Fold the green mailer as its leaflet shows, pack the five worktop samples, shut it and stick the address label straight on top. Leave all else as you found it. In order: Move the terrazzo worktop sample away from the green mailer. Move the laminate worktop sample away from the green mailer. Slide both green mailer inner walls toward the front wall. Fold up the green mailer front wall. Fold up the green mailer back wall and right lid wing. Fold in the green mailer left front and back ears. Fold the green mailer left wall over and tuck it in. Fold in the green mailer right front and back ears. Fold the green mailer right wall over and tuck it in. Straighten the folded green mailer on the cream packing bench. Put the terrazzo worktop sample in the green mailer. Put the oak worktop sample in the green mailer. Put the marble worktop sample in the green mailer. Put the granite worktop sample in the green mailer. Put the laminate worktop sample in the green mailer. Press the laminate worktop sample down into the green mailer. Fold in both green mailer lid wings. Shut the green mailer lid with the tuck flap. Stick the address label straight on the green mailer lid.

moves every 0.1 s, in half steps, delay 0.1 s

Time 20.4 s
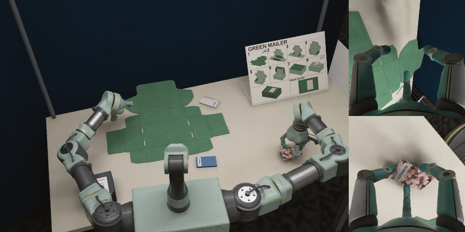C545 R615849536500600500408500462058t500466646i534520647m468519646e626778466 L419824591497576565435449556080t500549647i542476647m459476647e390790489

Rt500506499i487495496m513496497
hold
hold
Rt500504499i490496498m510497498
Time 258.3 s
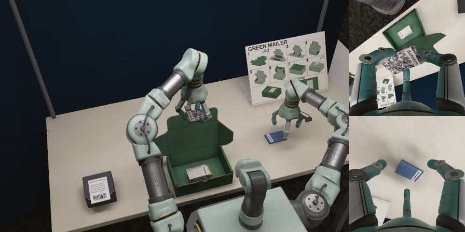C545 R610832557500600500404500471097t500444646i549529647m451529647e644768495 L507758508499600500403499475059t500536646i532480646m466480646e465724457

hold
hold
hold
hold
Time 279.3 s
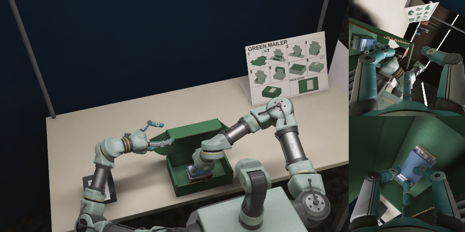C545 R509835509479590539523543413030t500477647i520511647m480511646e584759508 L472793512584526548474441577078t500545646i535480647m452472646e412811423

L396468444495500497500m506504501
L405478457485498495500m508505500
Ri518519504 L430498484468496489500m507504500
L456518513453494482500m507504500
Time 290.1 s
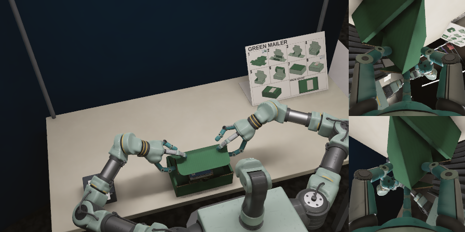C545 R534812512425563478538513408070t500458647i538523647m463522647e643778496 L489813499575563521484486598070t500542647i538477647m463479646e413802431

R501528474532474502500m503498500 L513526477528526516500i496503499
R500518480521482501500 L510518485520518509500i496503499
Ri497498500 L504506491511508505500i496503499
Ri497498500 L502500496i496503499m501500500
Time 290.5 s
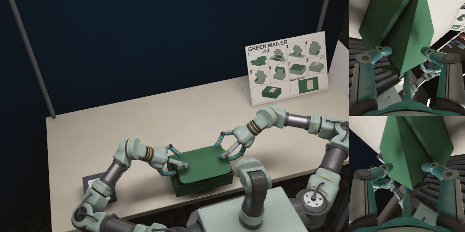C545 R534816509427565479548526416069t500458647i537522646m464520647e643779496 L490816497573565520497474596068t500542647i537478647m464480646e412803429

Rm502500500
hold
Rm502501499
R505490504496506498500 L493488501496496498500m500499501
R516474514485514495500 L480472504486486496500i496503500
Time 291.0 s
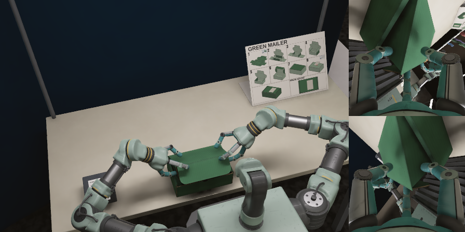C545 R535816509427565479548526416068t500458647i536521646m464520646e643779496 L490816497573566521496474596068t500542647i537479646m464480647e412803429

R535456530477524493500m502501500 L460458505477478493500
R554448541470528493500i499499500 L440450505470474493500m501499500
R563456559475524488500i501500500 L437446503468472494500i500501500m501500499
R559478581483514481500i502501500e485466508 L446438501464470496500i503498500m500500499
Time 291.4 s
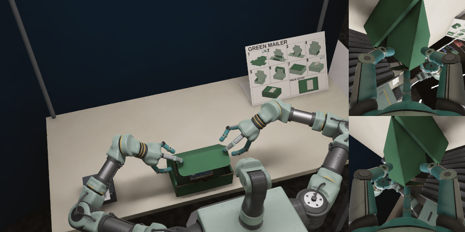C545 R542809516428566480536511407067t500458647i535520646m464522646e646776494 L482809498572566521482489598066t500542647i533481646m464479647e410798428

R542494580492506480500 L468446498468474498500
R523500553m499500500 L483464499
R509500522499500493500m498500500 L493486497491492500500
hold
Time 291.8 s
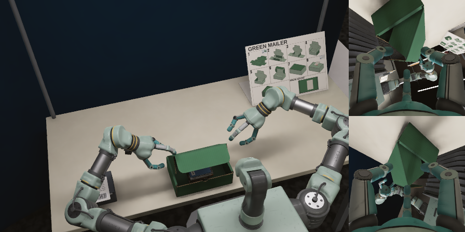C545 R548809526433571478534504406068t500458647i536521646m465521646e643772496 L477802498571568519471503596068t500542647i536479646m464479646e409792428

L502496496
hold
hold
L501498498
R499498497 L499498497
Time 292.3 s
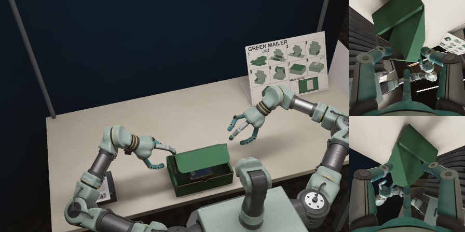C545 R548809527433571478534503406068t500458647i536521646m464521646e643771496 L477802498570568520470504595068t500542647i536479646m464479646e409792428

R496498498 L499498497
hold
hold
R501498498
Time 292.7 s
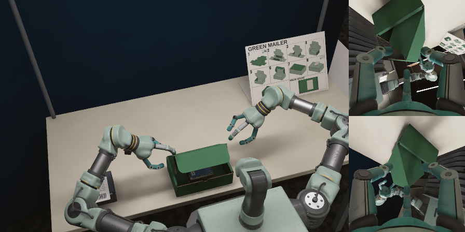C545 R547809527433571478534503406068t500458647i536521646m464521646e642771496 L477802498570568520470503595068t500542647i536479646m464479646e409792428

hold
L501498498
R503500504501498498500 L504494497497498501500t500504500i504498500m496498500
R503514541503494488500 L515472496482486505500t500510500i509495500m491495500
R501532582506488478500 L531444495467474509500e520460547
R476552597500488471500 L545426495455462510500
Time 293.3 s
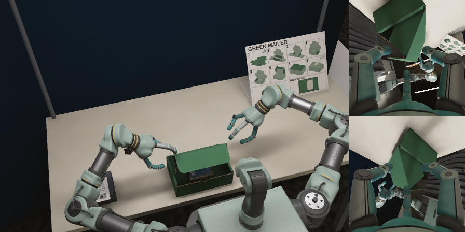C545 R548812533438575477537503407068t500458647i536521646m464521646e637770499 L479799497568571518464511593083t500550647i543476647m457475647e411789431

R444564586495490469500 L553422496453458511500
R410568555487498472500 L566432500456460513500i501499500
R387566528484504477500 L582446505464466511500
R379562509483508481500 L595472514476476509500
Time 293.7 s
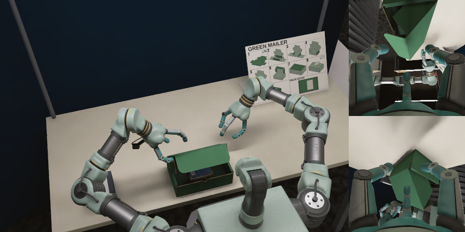C545 R533825545453583469539488409068t500458647i536521646m464521646e611771508 L491787498558581513441531574088t500552647i545474646m455474646e418778444

R379562498485508484500 L601496519
R385558485490506489500 L603514525
R395556474 L601522526
R411546469 L591520523
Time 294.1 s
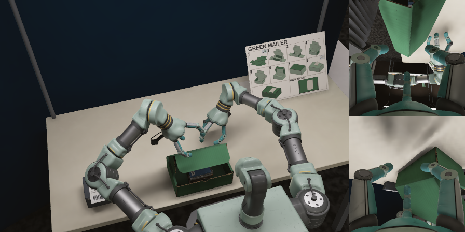C545 R516834544457583465536480409068t500458647i536521646m464521646e587777510 L506789502556582512438533571088t500552647i545474646m455474646e428776455

R430538471500502500500 L576516518
R457522479 L550510511500498500500
R479510488
hold
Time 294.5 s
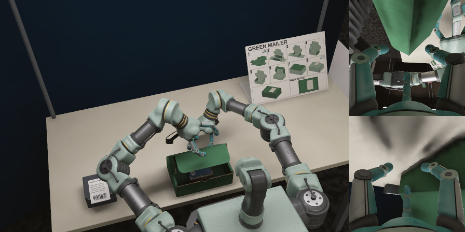C545 R506839540457583465535480408068t500458647i536521646m464521646e580781509 L516791505556582512437533571088t500552647i545474646m455474646e435777461

hold
hold
hold
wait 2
R505496494
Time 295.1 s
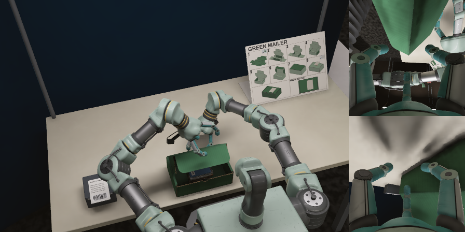C545 R506839540457583465535480408068t500458647i536521646m464521646e580781509 L516791505556582512437533570088t500552647i545474646m455474646e435778461

hold
hold
hold
R501502485 L503520488506500501500
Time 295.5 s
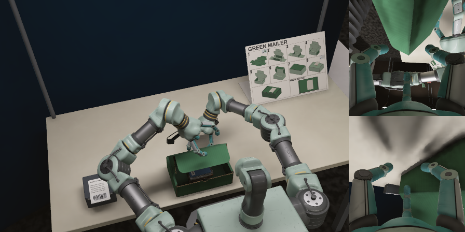C545 R506839540457583466535480408068t500458647i536521646m464521646e581781509 L516791505556582512437532571088t500552647i545474646m455474646e435778461

R499506475 L505544480512500503500
R499506475 L503564484
L501566494507502499500
L498564504512502497500
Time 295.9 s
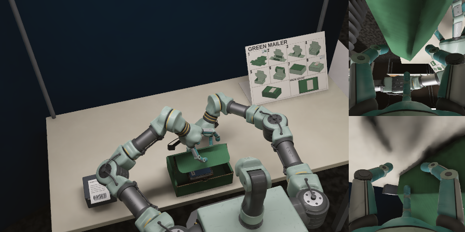C545 R506840537457584466535480408068t500458647i537520646m464521646e583781510 L517800503555582516437528572088t500552647i545474646m455474646e433784459

L497558505520500496500
R501498494i500501501 L497548507519500498500
L496542509510500498500
Ri500502501 L497540507507500499500i501501500
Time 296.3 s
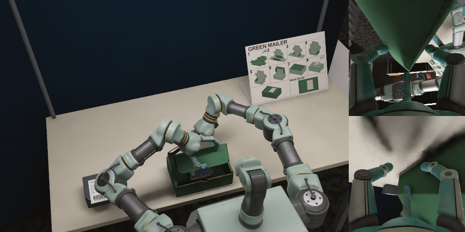C545 R506840537457584466535480408068t500458647i537520647m464521646e583781510 L516809505557579523438523575088t500552647i545473646m455474646e430793455

L499542502510500502500
Ri499503500 L503544493515500505500
Ri499504500 L506546487521498508500i501503500m501506501
L506544487518498509500m500510502
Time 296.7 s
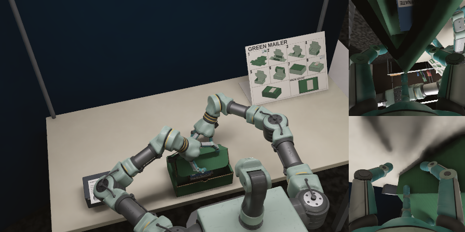C545 R506840537457584466535481408068t500458647i537519647m464520646e583781510 L516815504557577530439515577093t500552647i546472646m455464645e429798452

Ri499505500 L505540489514496507500m500513502
Rm500502501 L505530494m499515501
Ri499506500m500503501 L503522499t500499500i499502500m497513501
Rm500503501 Lt500495500i493504500m503507500
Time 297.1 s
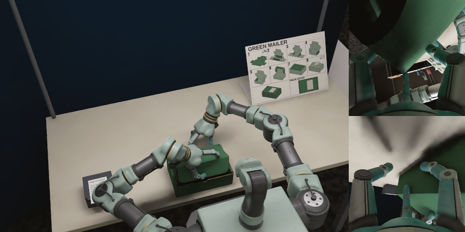C545 R506840537457583465535480409068t500458647i537521647m463520647e583781510 L517820503554576536437507578090t500553646i548473646m454476647e428801450

Ri499505499 Lt500493500i490506500m506502500
Rm500502500 Lt500492500i488506500m508502500
Li492505500m505501500
Lm502500500
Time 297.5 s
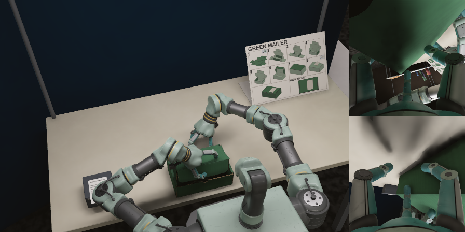C545 R506840537457583465535480409069t500458647i536523646m463522647e583781510 L516821503554576537437507577079t500549647i542475647m461478647e428801450

Ri500502500m500500499 Lt500496500i497503500m499499500
Lt500497500i498502500m497498500
Ri500501501 L504502491493504506500t500498500
Rm500499500 L506502483484510515500i499501500m497498500
Ri500500501 L509502476476514522500t500498500
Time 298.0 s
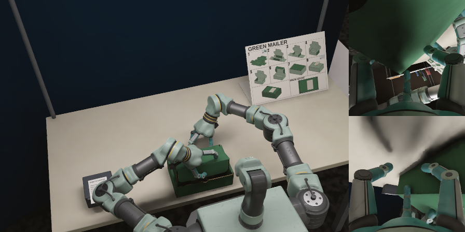C545 R506840537457583465535480409069t500458647i536523646m463522646e583781510 L516821502553577535438507578081t500549647i542475647m459476647e428799452

L510502474470514526500
Ri500499500 L509502476467512528500t500497500m499499500
Ri500498499 L509504480464508529500
L510508483464506529500t500502500i503499500m497498500
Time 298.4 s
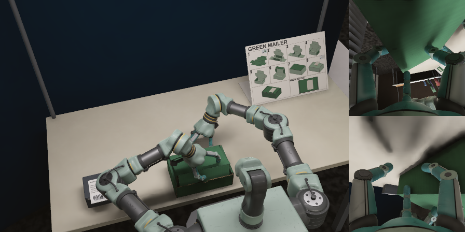C545 R506840537457583465535480408069t500458647i536523647m463521646e583781510 L517822498542589518442511581083t500551647i542475647m457475647e434789459

Ri500499500 L510516485468504531500
L510522487470504530500t500502500
L509528491475502530500i502499500
L508526493480502524500
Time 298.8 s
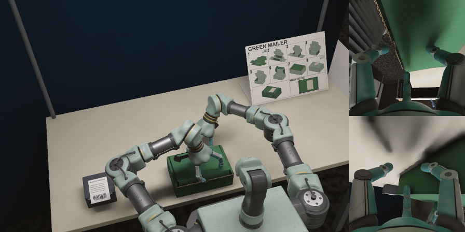C545 R506840537457583465535480408069t500458647i536522647m463521646e583781510 L519825496525597499442516580089t500554647i544474647m455474647e444781466

L504516495489500515500
hold
Lt500498501
hold
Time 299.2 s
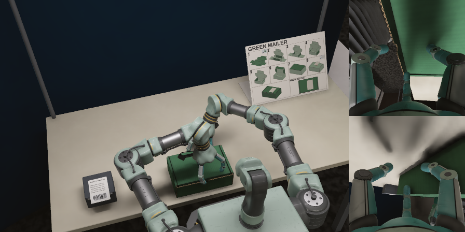C545 R506840537457583466535480408069t500458647i536522647m463521646e583781510 L519827495516599493441515580090t500554647i545474647m455474647e448779469

Lt500497501
R503494499 L499500497t500497500
R518480504 L500474496
R536460513500502500500 L494444493496500498500t500497500
R556436518 L474420485500504500500t500499500
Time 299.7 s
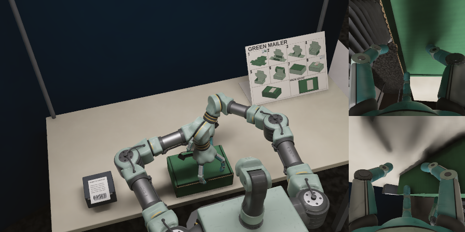C545 R508839538457583465535480408069t500458647i536522647m463521646e585780510 L519826495516598492441516579088t500552647i545474647m455474647e448777469

R570418520500504500500 L447416471504510502500t500501500
R577402519 L412440452506516505500
R578396517 L382468440507520508500e403474430
R566404514 L364490431506522510500e393484414
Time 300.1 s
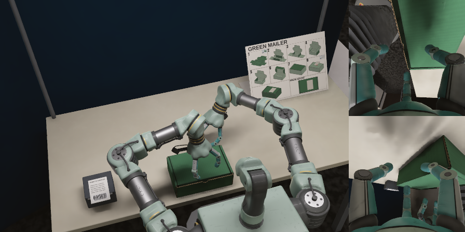C545 R519825542456583467533480408068t500458647i536522647m463521646e596770510 L509814490514599494446513583088t500552647i545474647m455474647e437768461

R553422510 L361496430506522510500e391490402
R533450505 L359498429506522510500
L362498428506524512500
L363498429506524512500
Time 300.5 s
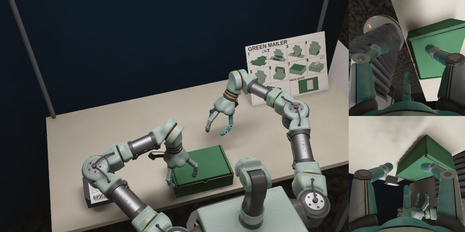C545 R528813544456583466533480408068t500458647i536522647m463521646e600764509 L481813477507600497459505591088t500552647i545474647m455474647e418766443

L371498432506522512500
L390498443505518509500
L417498456503514508500
L451498472502510505500
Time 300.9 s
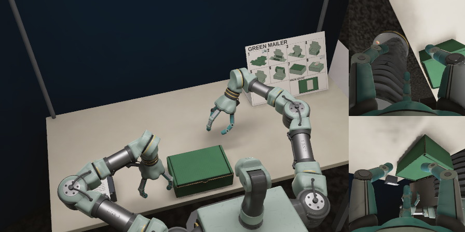C545 R528813544456583466533480408068t500458647i536522647m463521646e600764509 L463813468502600500468501595088t500552647i545474647m455474647e407764423

R503498499
hold
hold
hold
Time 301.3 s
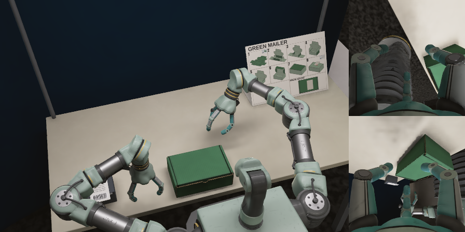C545 R528813544456583466533480408068t500458647i536522647m463521646e599764509 L458813466500600500472500596088t500552647i545474647m455474647e406764420

hold
hold
B500501500
B498509499
B495523497
